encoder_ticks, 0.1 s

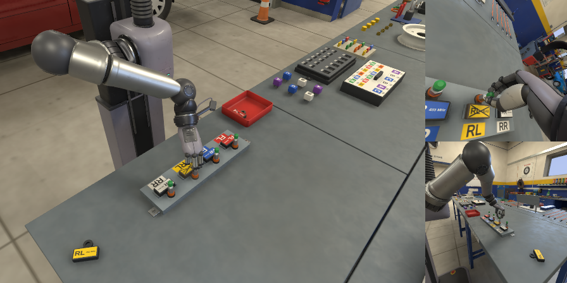R joints 139 45 39 129 71 71 -68, 452 -159 925, -1 1 -100, 85 -52 -1, 5, tips 13 29 104, 20 47 105, 5 46 105, -9 36 47. Torso joints 714. Base. Camera 852 -548 1524, -49 55 -68, 72 69 4
3627,2559,2497,3519,2861,2856,1271,5,13,29,104,20,47,105,5,46,105,-9,36,47,714,0,0,2048

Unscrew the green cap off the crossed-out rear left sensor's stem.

3676,2679,2440,3551,2794,2688,961,0,13,37,101,19,43,104,5,41,103,-9,36,47,714,0,0,2048
